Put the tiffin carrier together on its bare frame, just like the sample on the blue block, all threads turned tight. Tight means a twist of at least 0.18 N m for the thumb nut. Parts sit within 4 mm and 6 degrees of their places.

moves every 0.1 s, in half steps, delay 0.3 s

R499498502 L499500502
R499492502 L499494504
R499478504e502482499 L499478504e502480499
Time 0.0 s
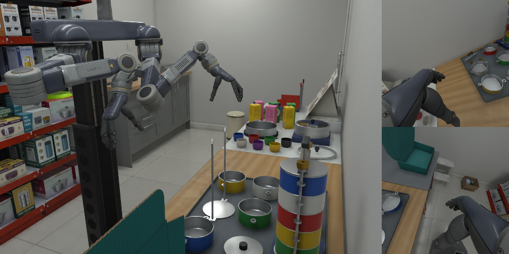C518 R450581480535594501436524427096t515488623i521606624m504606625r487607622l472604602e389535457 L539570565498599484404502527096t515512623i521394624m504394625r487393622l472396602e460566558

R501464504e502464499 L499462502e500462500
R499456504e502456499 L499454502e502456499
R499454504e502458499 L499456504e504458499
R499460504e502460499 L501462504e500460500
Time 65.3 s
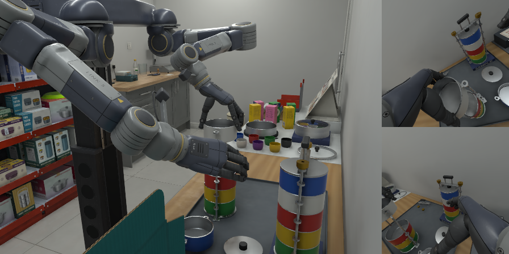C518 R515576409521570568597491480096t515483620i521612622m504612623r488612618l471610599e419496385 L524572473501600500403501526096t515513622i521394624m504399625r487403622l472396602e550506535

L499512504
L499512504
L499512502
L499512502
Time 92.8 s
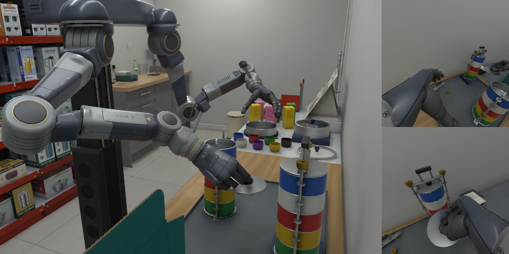C518 R535589422566567534546500411007t515532624i516563625m506545563r490542557l478541551e421544391 L566576526464570439419509558096t515518620i521389621m504388622r488388618l472393600e497581570

R510464605e601544537
R487462603500502500500e591540544
R459462594500504500500e577536545
R439464587e566536552
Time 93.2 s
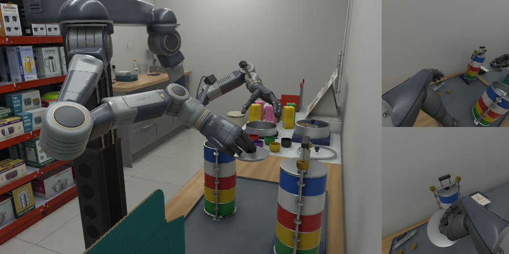C518 R540577442566567533545500411007t515532624i515563625m506545563r490543556l478541551e441550393 L566576526464570439419509558096t515518620i521389621m504388622r488388618l472393600e497580570

R431470583499502498500e562536560
R435484574500504500500
R459516546e507540548
R482546517e458538520
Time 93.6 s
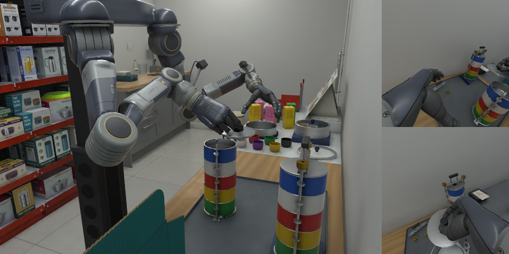C518 R533568463567567532543500410007t515532624i515563625m506545563r490543556l478541551e459558404 L566576526464570439419509558096t515518620i521389621m504388622r488388618l472393600e497581570

R494550502e445528505
R496540499t502511497i502489496
R498522499t502509498i502491497
Rt502505499i501495499
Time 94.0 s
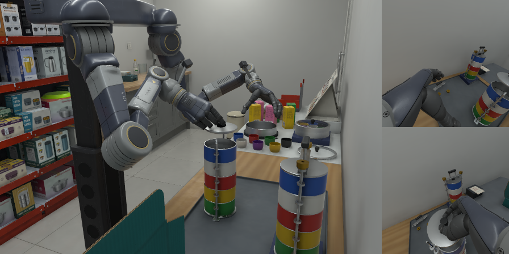C518 R524571474567567530541500409007t515532624i515563625m506545563r490543556l478541551e461567414 L566576526464570439419509558096t515518620i521389621m504388622r488388618l472393600e497581570

R498500501t501505499i500495499m500500501
Rm500499502r500500501l501500501
hold
hold
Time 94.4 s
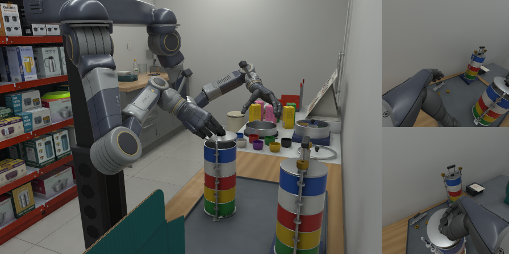C518 R524577474567567531542500409008t515531624i516563625m506545563r490543556l478541551e457568414 L566576526464570439419509558096t515518620i521389621m504388622r488388618l472393600e497580570

hold
hold
R498504501499500498500
R499510502497500497500
R496514501
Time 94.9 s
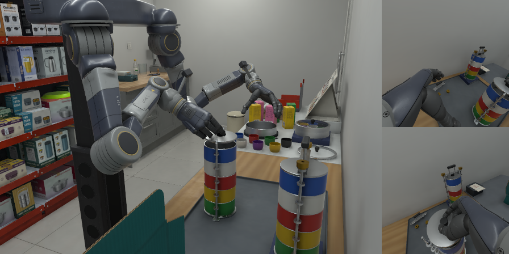C518 R523577474567567531542500409008t516531624i515563625m506544564r490543557l479541552e457568414 L566576526464570439419509558096t515518620i521389621m504388622r488388618l472393600e497581570

R496514501499500498500
R498512499
R498512499
R498512499
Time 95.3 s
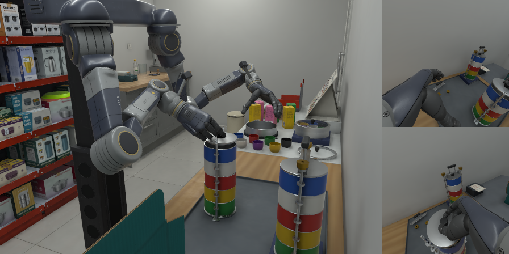C518 R523579474568567530542498409008t516531624i515563625m506544564r490543557l479541552e457568413 L566576526464570439419509558096t515518620i521389621m504388622r488388618l472393600e497581570

R498512501
hold
Rt500504499i501495499
Rt500501500i500498500
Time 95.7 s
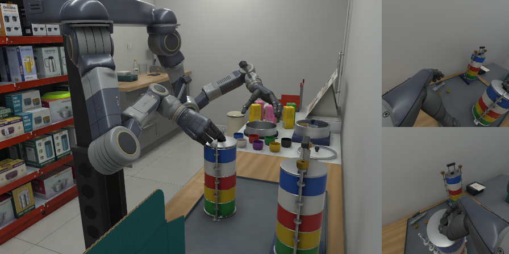C518 R524582474569566530542498409008t515531624i515563625m506544564r490543557l479541552e456567412 L566576526464570439419509558096t515518620i521389621m504388622r488388618l472393600e497581570

Rt500499500i500501500
Rt500498500i500502500
Rt500496500i500503500
Rt500495500i500504500
Rt499489500i499508500m500499503r500500502l500499502
Rt499488500i500507500m500498504r500497504l501497503
Rt499489500m500500506r500499504l500498505
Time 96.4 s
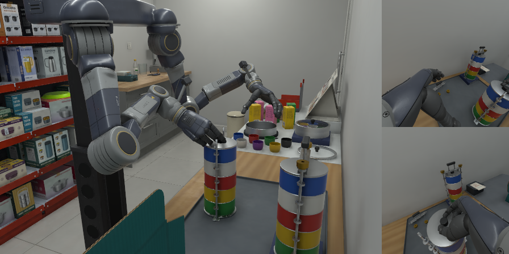C518 R524583474569566530542498409012t516529624i515566625m506544564r490543557l479541552e456567412 L566576526464570439419509558096t515518620i521389621m504388622r488388618l472393600e497581570

Rt498492500i500502500m500500506l500499504
Ri500501500m500501505r500500502l500500503
Rt498498500r500500502
Rm500500502r500500502l501500502
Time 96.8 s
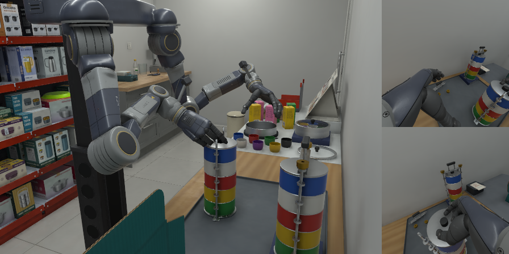C518 R524583474569566530542498409025t516518624i515573625m506543568r490541561l479539555e456567412 L566576526464570439419509558096t515518620i521389621m504388622r488388618l472393600e497581570

Rt498501500r500500502
Rr500500502
Rt498502500
Rt498502500r500499501 Li499501501m500507501r500502501
R498502499t498503500r500499501 Lt499498502i497502502m500531497r500523503l500506503
Rt498503500 Lt500496503i496504503m501556479r500555490l503538506
Rt497503500 Lt500494503i496505502m502558458r502568460l506563487
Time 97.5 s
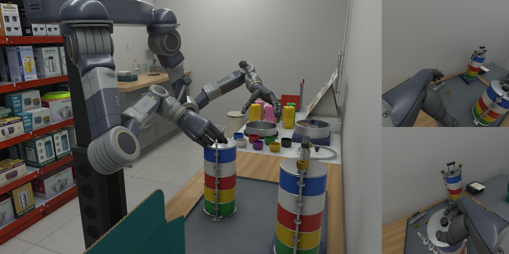C518 R524583474569566530542498409028t516516624i515574625m506543574r490541565l479539559e456567412 L566576526464570439419509558096t515518620i521389621m504388622r488388618l472393600e497581570

Rt497504500 Lm502536460r502547449l506559459
Li498502501r502519461l502530455
Lm501503492l501506473
Rt496503499 Lm500501494r501501493l502500492
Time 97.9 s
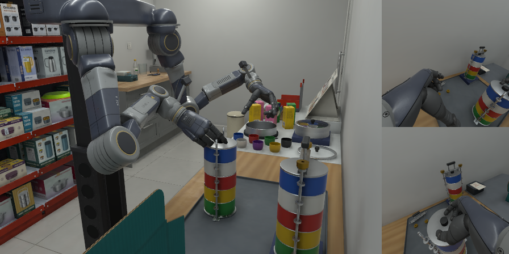C518 R523583474569566530542498409027t516517625i515574625m506543574r490540566l479539559e456567412 L566576526464570439419509558082t515515622i517392623m505443604r488442609l476430607e497580570

R498496499t496503499 L501502496t500496501i500504501m500501495r500500496l501500496
R498474499 L514514482502494501500t500489501i500511501
R498450499500498500500 L531528462504488501500i500512501
R496438485498486501500t502499500 L546542442504484501500t500487500i500509499
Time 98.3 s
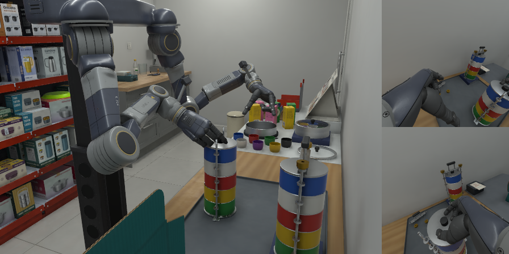C518 R523583474569566530542498409025t516519625i515574625m506543574r490540566l479539559e455567412 L566576526464570439419509558071t515512623i515396624m506456578r490460569l478461563e497580570

R494438464494474502500t503498501e485444429 L554552431504480501500t500488500i500509499
R491460438494470502500e442410395 L552552432504480501500t500487500i500511500
R489486420498470499500e390384387 L547546437504482501500t500486500i500513500
R484498411498470499500e359360402 L546542442506482500500t500488500i500512500
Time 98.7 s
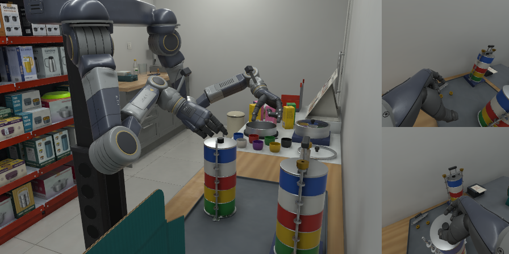C518 R523574473567567533546498411023t513521624i515574625m506543574r490540566l479539559e456566411 L574582519467571438415507552053t516500624i515409626m506457574r490460567l479461560e499581568

R481500408498470501500e354344434 L548544441506482500500t500498500i500503500r500499499
R481500408498470501500e362338467 L550548441504482501500t500490499i501510499m500500498r500499498l500500498
R484498405498468501500 L554550438504480501500t500498500i500503500m500499500r500499500l500500499
R486498402498466501500 L557550435504480499500t500497500m500500501
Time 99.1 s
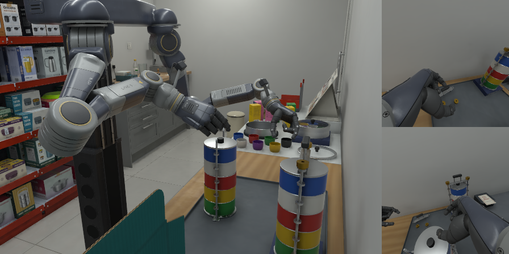C518 R522569457558568545565495424025t515519625i515574625m506543574r490540566l479539559e436542388 L586593504475573437409503540030t515484624i515423625m506457574r490460567l479461560e502580565

R486498396498466499500 L553558442504480499500t500495499i500506499m500500501r500501500
R487498390498464499500 L541568454504478501500t499500500i499499500r500501500
R486502396498462499500 L525564468504482501500
R485512407498460499500e521486494 L509554487502488499500
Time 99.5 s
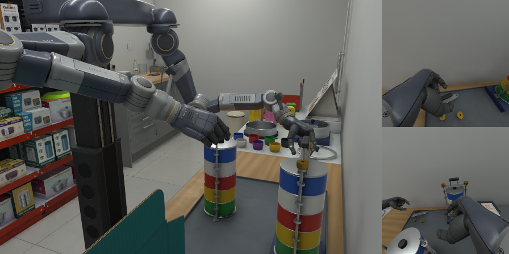C518 R518569436545570556581494442025t515519625i515574625m506543574r490540566l479539559e411508385 L598605490482575436404501528022t515479624i516428625m506456574r490459566l479461559e511577560

R488524435499466498500e525518487 L501534502t500502500
R494536471501476498500 L497514505
R496530495501484498500
R499512502
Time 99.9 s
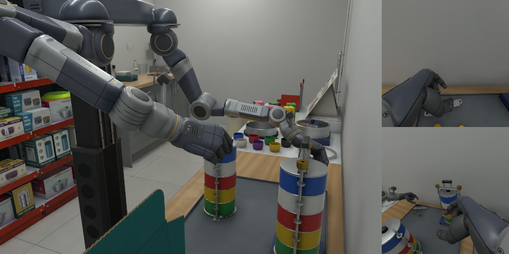C518 R515570412528571565594492467025t515519625i515574625m506543574r490540566l479539559e411495387 L605619483489577437401500516022t515479624i515427625m506457574r490460566l478461559e514575555

hold
hold
hold
hold
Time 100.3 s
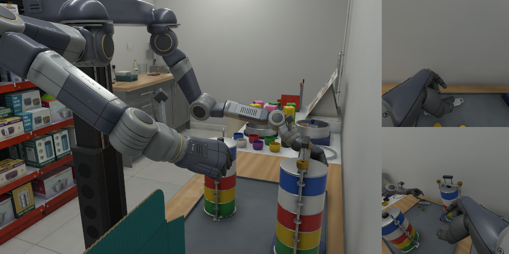C518 R514576408521570569598491480025t515519625i515574625m506543574r490540566l479539559e414501385 L605621483490577437401500515023t515480624i515427625m506457574r490460566l478461559e514575555

hold
hold
R499498504
L499496502
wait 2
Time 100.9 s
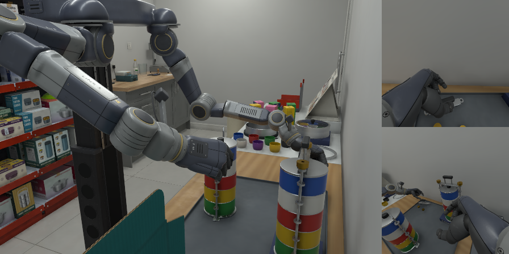C518 R514576408521570568597491480025t515519625i515574625m506543574r490540566l479539559e414501385 L605621483490577437401500515023t515480624i515427625m506457574r490460566l478461559e514575555

L499502502
L499520502500498500500
L499536502
L499536502
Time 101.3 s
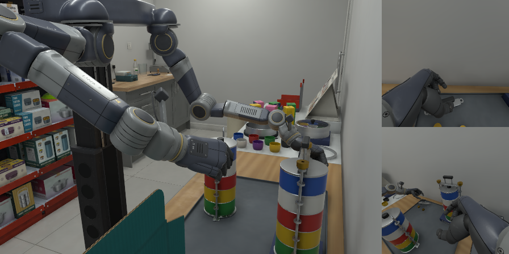C518 R514576408521570568597491480025t515519625i515574625m506543574r490540566l479539559e414501385 L605620483490577437401500515023t515480624i515427625m506457574r490460566l478461559e514575555

L499526502
L499522502
L499518502
L499508502
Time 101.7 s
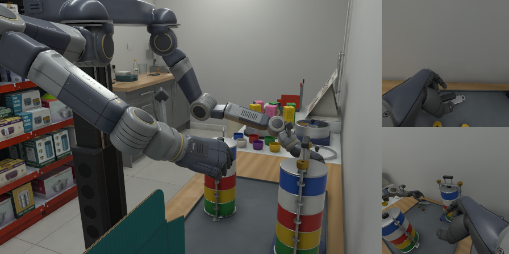C518 R514576408521570568597491479025t515519625i515574625m506543574r490540566l479539559e414501385 L605627483490577437401500515023t515480624i515427625m506457574r490460566l478461559e514575554

Lt500496500i500503500
L499498502t500488500i500511500
hold
Lt500490500i501512500
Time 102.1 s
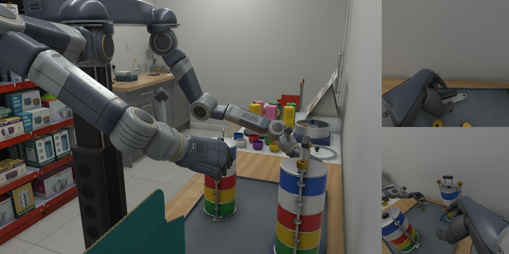C518 R514576408521570568597491479025t515519625i515574625m506543574r490540566l479539559e414501385 L605631483491577436401500514023t515480624i515427625m506457574r490460566l478461559e515575553

Lt501500500i500502500
Lt501494498i501507498m500500499r500499499l500500499
Lt501486496i502514495m500500497r500500497l501500497
Lt501480494i503519493
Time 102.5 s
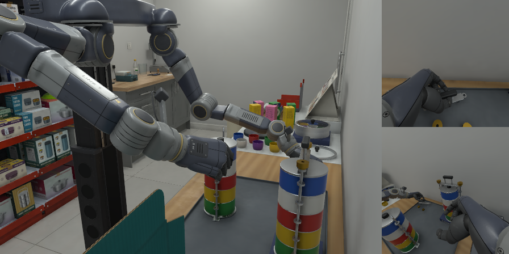C518 R514576408521570568597491480025t515519625i515574625m506543574r490540566l479539559e414501385 L605631483491577437401500514006t515468624i516439625m506457574r490460566l478461559e515575553

Lt502482494m500500497r500500497
Lm500500497r500500497l501499498
Lm500500497l501499498
Lm500500497r500500497l500499498
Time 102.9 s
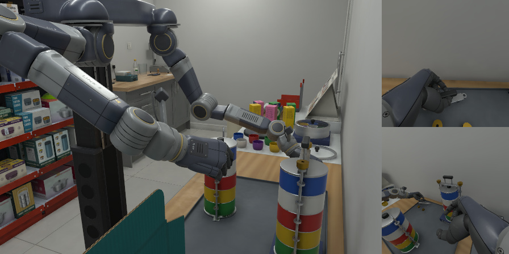C518 R514576408521570568597491479025t515519625i515574625m506543574r490540566l479539559e414501385 L605631483491577437401500514003t515466624i516441625m506456572r490460563l479461556e515575553

Lm500500497r500500497l500500498
L499494502
L499476502m500500497r500499497l500499498
L497454503
L486434502m500500497
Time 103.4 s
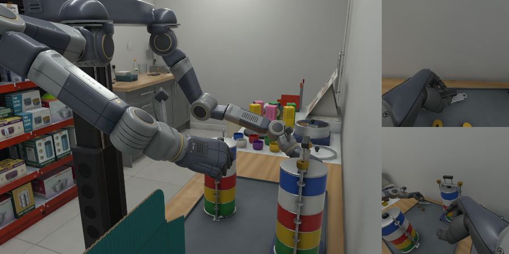C518 R514576408521570568597491479025t515519625i515574625m506543574r490540566l479539559e414501385 L605631483491577437401500514003t515466624i516441625m506456567r490460559l479460553e515575553

L471422500500502500500e481512520
L446420498500504500500m500499498r500499499l500499499
L420426495
L411428493500504500500
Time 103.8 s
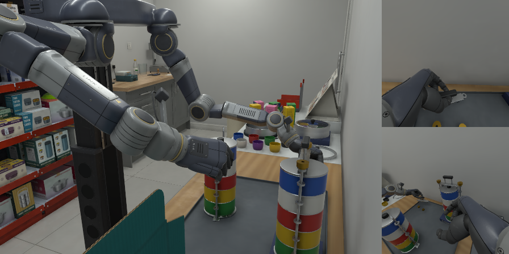C518 R514576408521570568597491480025t515519625i515574625m506543574r490540566l479539559e414501385 L603619483491577437401500514003t515466624i516441625m506456564r490459557l478459552e512576555

L409428494r499498499
L409428494499506502500
L411428493499506502500
L411428493500506500500
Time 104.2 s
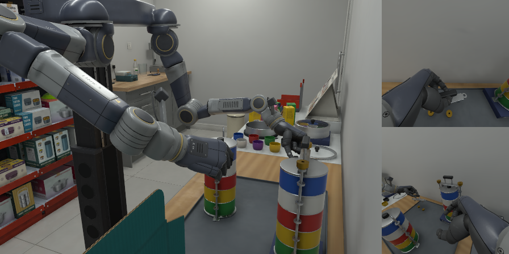C518 R514576408521570568597491480025t515519625i515574625m506543574r490540566l479539559e414501385 L586603482490577437401500517003t515466624i516441625m506455563r490458556l478458551e501581557

L409428494
L409428494501506502500
L409428492499506502500
L409430492498506501500
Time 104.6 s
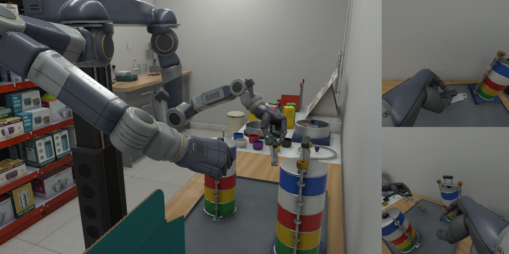C518 R514576408521570568597491480025t515519625i515574625m506543574r490540566l479539559e414501385 L566587480488577437402500519003t515466624i516441625m506455563r490457556l478458551e490584557

L409430494500506500500
L409428494501506502500
L411432493501506502500
L417450492500506500500
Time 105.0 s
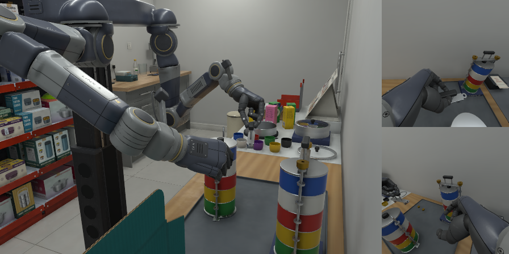C518 R514576408521570568597491480025t515519625i515574625m506543574r490540566l479539559e415501385 L547571478486577437402500522003t515466624i516441625m506455563r490457556l478458551e485585556

L428474495500506500500
L456508498500506500500
L484532500
L497526503
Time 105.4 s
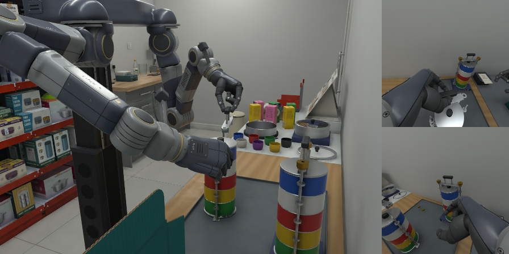C518 R514576408521570568597491480025t515519625i515574625m506543574r490540566l479539559e415501385 L528558476485577438403500524003t515466624i516441625m506455563r490457556l478458551e490584554

hold
hold
hold
hold
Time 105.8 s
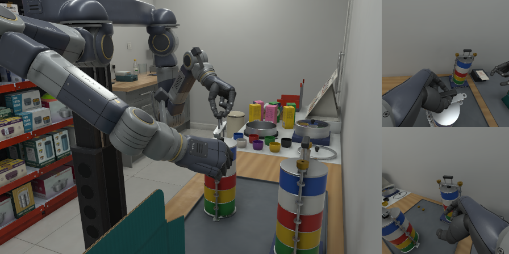C518 R514576408521570568597491480025t515519625i515574625m506543574r490540566l479539559e415501385 L524563476483577438403500526003t515466624i516441625m506455563r490457556l478458551e481585556

hold
L497498503
hold
L499500502
L497506503
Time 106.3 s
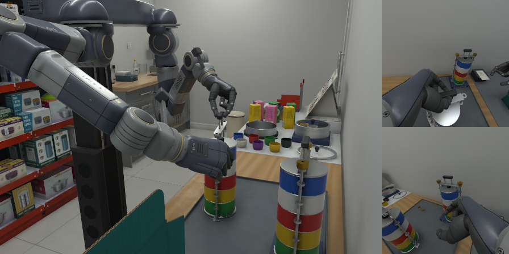C518 R514576408521570568597491479025t515519625i515574625m506543574r490540566l479539559e415501385 L525563475483577438403500526003t515466624i516441625m506455563r490457556l478458551e481585556

L497512503499498498500
L497516503
L497516503
L499516502498498501500
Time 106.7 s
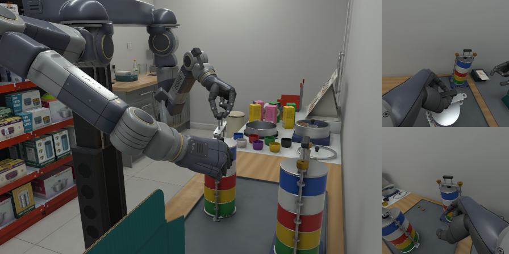C518 R514576408521570568597491479025t515519625i515574625m506543574r490540566l479539559e415501385 L524564475483577438404500526003t515466624i516441625m506455563r490457556l478458551e479585556

L499516502
L499510504500500500500
hold
hold
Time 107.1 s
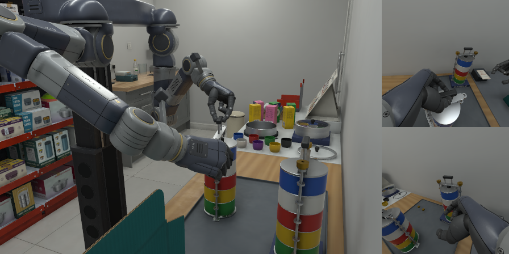C518 R514576408521570568597491480025t515519625i515574625m506543574r490540566l479539559e415501385 L524567475484577438403500525003t515466624i516441625m506455563r490457556l478458551e472585557

hold
hold
L499504502
L501510502
L499508504
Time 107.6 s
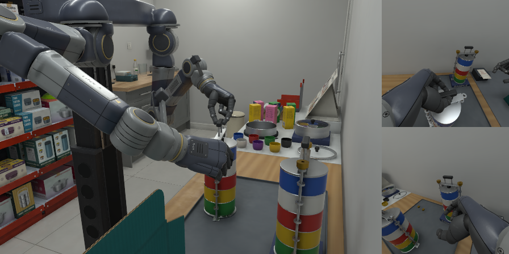C518 R514576408521570568597491480025t515519625i515574625m506543574r490540566l479539559e415501385 L524569475484577438403500525003t515466624i516441625m506455563r490457556l478458551e470585557

L499502504t502487496i502513495
Lt501496499i501505499
Lt500501500i500499500
Lt500502500i500498500
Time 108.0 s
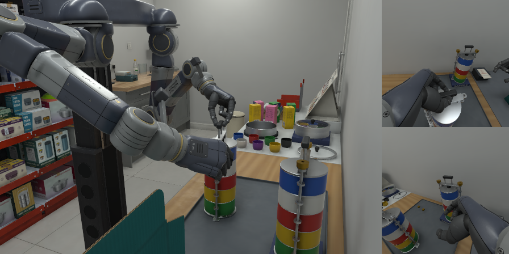C518 R514576408521570568597491479025t515519625i515574625m506543574r490540566l479539559e415501385 L524570475484577438403500525003t515466624i516441625m506455563r490457556l478458551e467585557

Lt500503500i500497500
Lt500504500i500496500
Lt499510500i499490500m500502503r500502504l501502503
Lm500503505r500501504l501503504
Lt500506500m500499507r500502507l500501504
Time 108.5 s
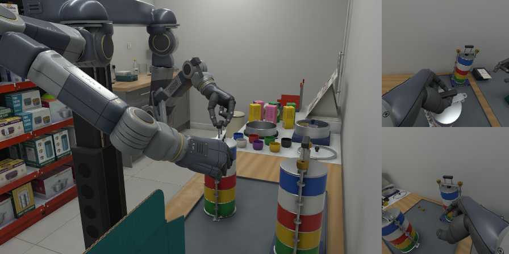C518 R514576408521570568597491480025t515519625i515574625m506543574r490540566l479539559e415501385 L524570475484577438403500525007t515469624i516438625m506455563r490457556l478458551e467585557

Lm500499507r500500504l500501502
Lm500499506r500500504l500500502
Lm500500502r500500502
Lm500500502r500500502l500500502
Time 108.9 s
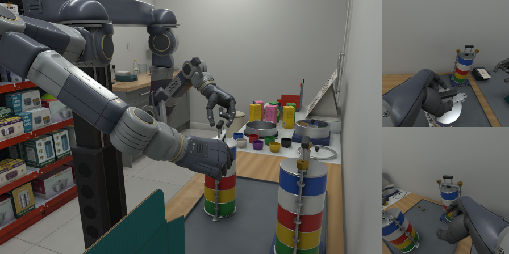C518 R514576408521570568597491479025t515519625i515574625m506543574r490540566l479539559e415501385 L524570475484577438403500525020t515478624i515429625m506457568r490459560l478460554e467585557

Lr500500502
Ll501500502
L499496502m500500501r500501501
L499484502r500501501
L499472504l500500501
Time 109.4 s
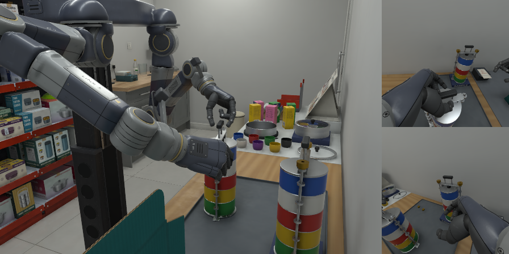C518 R514576408521570568597491479025t515519625i515574625m506543574r490540566l479539559e415501385 L524570475484577438403500525021t515478624i515428625m506456573r490459565l478460557e467585557

L499472504
L499478502
L499486502
hold
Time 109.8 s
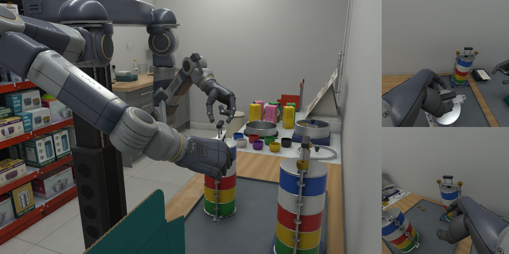C518 R514576408521570568597491479025t515519625i515574625m506543574r490540566l479539559e415501385 L524566475484577438403500525021t515478624i515428625m507456574r490460566l479461559e472585557

hold
hold
Lt500502501i500498501m500500501
Lt500508502i501490502m499500511
Lt500520502i502479502m498486535
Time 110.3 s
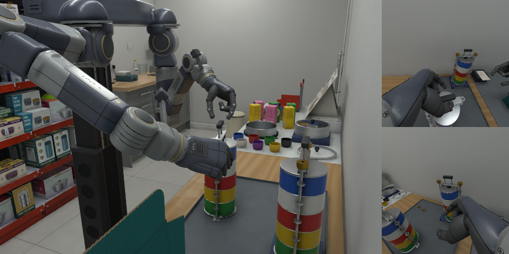C518 R514576408521570568597491479025t515519625i515574625m506543574r490540566l479539559e415501385 L524564475484577438403500525021t515478624i515428625m507456574r490460566l478461559e478585556

Lt500525500i505475500m498458547
Lt500526497i507478497m499446539
Li507486497m501455518
Lm502472503
